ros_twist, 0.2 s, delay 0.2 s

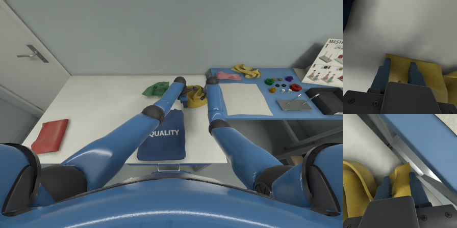R 725 -303 823, 32 -21 -93, -55 -83 0, 36. L 649 -111 818, 0 -26 -97, 100 0 0, 36. Base. Head 0 57. Camera 99 0 1527, 54 0 -84, 0 -100 0

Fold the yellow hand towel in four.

right_twist: {linear: {x: -0.003, y: -0.004, z: -0.006}, angular: {x: 0.00, y: 0.00, z: 0.00}}
right_gripper: {position: 0.036}
left_twist: {linear: {x: 0.000, y: 0.000, z: 0.000}, angular: {x: 0.00, y: 0.00, z: 0.00}}
left_gripper: {position: 0.036}
cmd_vel: {linear: {x: 0.000, y: 0.000}, angular: {z: 0.00}}
head: {pan: 0.00, tilt: 0.00}
